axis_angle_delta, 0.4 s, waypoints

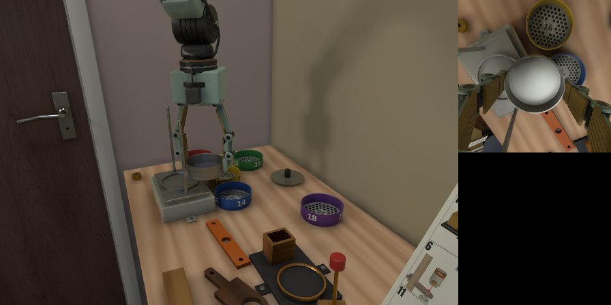R 610 722 920, 0 -1 -100, 83 -56 1, 101. Camera 408 -43 1273, 31 87 -39, 94 -35 -3

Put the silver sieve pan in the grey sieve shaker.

position: -5.5 2.8 -0.2; rotation: 0.21 0.01 0.98 4.0; gripper: 9.7
